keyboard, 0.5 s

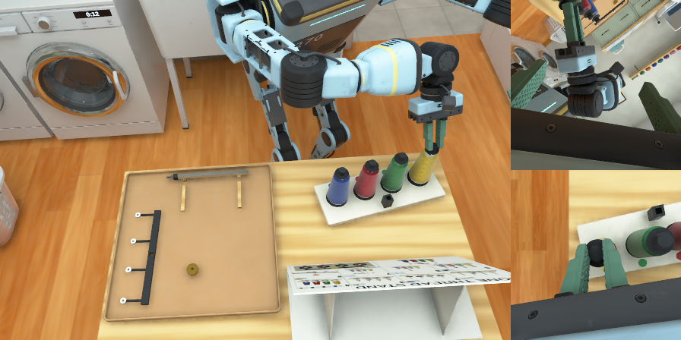R 388 837 622, 12 87 -48, -97 -1 -24, 17. L 541 691 644, -91 38 -15, -19 -73 -65, 110. Base. Camera 1008, -5 83 56, 100 6 0

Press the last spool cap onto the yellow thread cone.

R> f26 x17
